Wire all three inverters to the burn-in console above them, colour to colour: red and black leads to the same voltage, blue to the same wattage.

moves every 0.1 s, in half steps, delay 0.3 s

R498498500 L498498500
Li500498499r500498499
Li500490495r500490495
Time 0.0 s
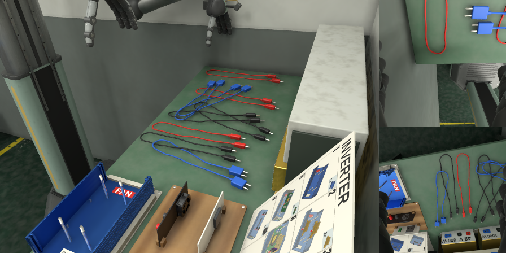C535 R440556447499600500549501587126t500425645i523574647m500574647r477574647e386457404 L516598547500600500451500413127t500576645i523426647m500426647r477426647e433569565

Li500486493r500486493
Li500480489r500477487
Li500480488r500476485
Li500481487r500478486
R497498503 Lr500478485
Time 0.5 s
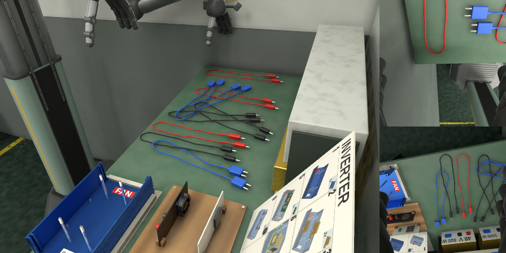C535 R440556446499600500549501587126t500425645i523574647m500574647r477574647e386457404 L516598546499600500451499413127t500576645i523417643m500426647r477421645e433569565

Li500481485r500478484
Li500479482r500477482
Li500478481r500475480 B502498501
Lr500473479 B508493502
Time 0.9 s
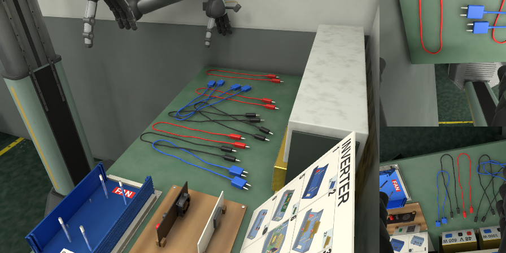C535 R440557446499600500549501587126t500425645i523574647m500574647r477574647e386457404 L515598545498600499451498413127t500576645i523412641m500426647r477416642e432569564

Li500478480r500475480 B516485504
Li500478479r500474478 B524478505
Li500480480r500475477 B531471506
Li500483482r500480479 B537466507
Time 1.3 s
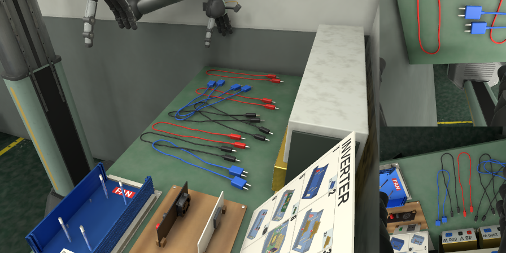C535 R441556443499600499549501587126t500425645i523574647m500574647r477574647e388457400 L516598543498600498452497412127t500576645i523406637m500426647r477410638e433569560

Li500497497r500487483 B542461508
Li500505505r500503504 B545457508
Li500508508r500507508 B547455509
L494496499r500508509 B549453510
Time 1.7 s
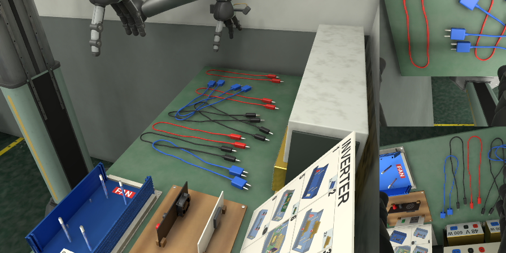C535 R451557425499600500547501588126t500425645i523574647m500574647r477574647e398458381 L524598527499600499454499411127t500576645i523389621m500426647r477388619e440568543

Lr500506506 B549453510
B547456509
B544459508
R497498505 B539464508
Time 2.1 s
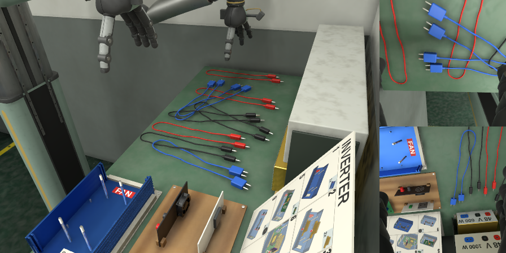C535 R462556400499600500544501590126t500425645i523574647m500574647r477574647e411457355 L532598505500600500456500410127t500576645i523397628m500426647r477395627e448569518

B533469507
B528474506
B520481504
B513488503
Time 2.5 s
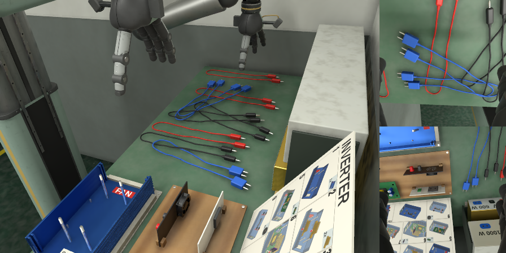C535 R472557379499600500542500591126t500425645i523574647m500574647r477574647e422457334 L541598486500600500458500409127t500576645i523397628m500426647r477397629e455569498

hold
hold
hold
hold
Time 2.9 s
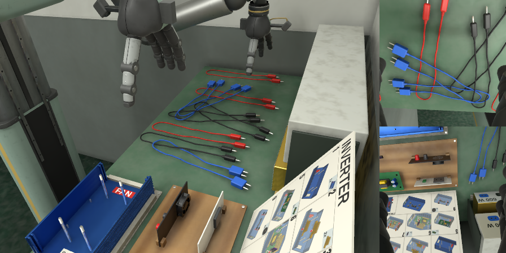C535 R476557372499600500541500591126t500425645i523574647m500574647r477574647e426457326 L543598479500600500459500409127t500576645i523397628m500426647r477397629e458569491

hold
hold
hold
hold
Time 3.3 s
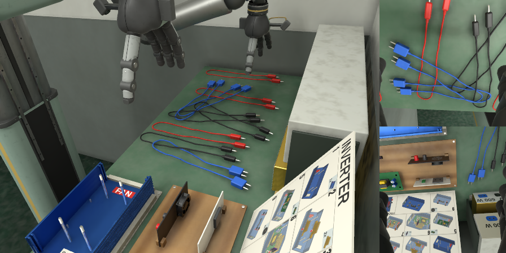C535 R476556374499600499541501591126t500425645i523574647m500574647r477574647e426457327 L543598481500600500459500409127t500576645i523397628m500426647r477397629e458569491

hold
hold
hold
R498508498e502510502 L498506498e504506499
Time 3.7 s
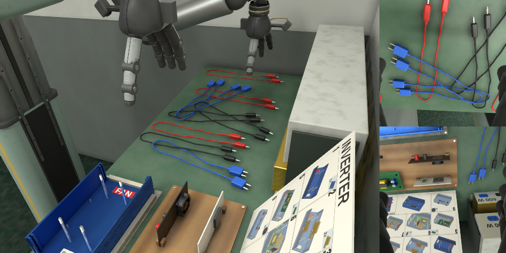C535 R476557373499600500541501591126t500425645i523574647m500574647r477574647e426457326 L543598480500600500459500409127t500576645i523397628m500426647r477397629e458569491

R498520498e502524502 L500520498e504518499
R498534500e502538502 L498534500e504532499
R498544500e504544501 L498542500e502540498
R496550501e504550501 L498548500e500542498
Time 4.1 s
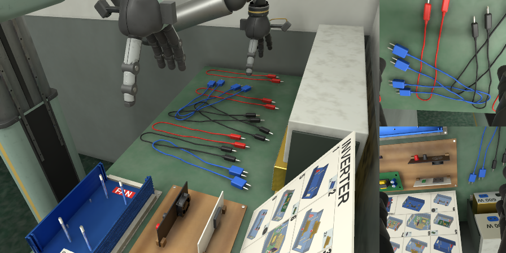C535 R476559373499600500541501591126t500425645i523574647m500574647r477574647e427460326 L543600480500600500459500409127t500576645i523397628m500426647r477397629e458571491

R496550501e504550501 L498548500e502542498
R498542500e502544502 L498540500e504540499
R498538500e502542502 L498536500e504540499
R496538501e502542502 L498538500e504540499
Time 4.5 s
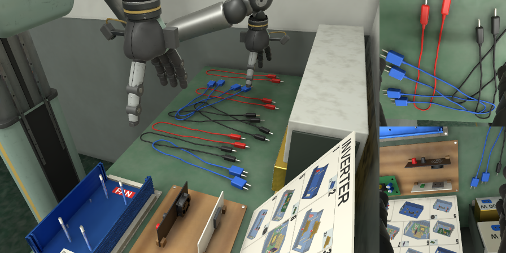C535 R476570373499600500541501591126t500425645i523574647m500574647r477574647e427470326 L543611480500600500459500409127t500576645i523397628m500426647r477397629e458580491

R496540501e502544502 L498540500e504540499
R498540500e502544500 L498540498e504540499
R498540500e502544502 L498540500e504540499
R498536498e500540502 L498536500e504540499
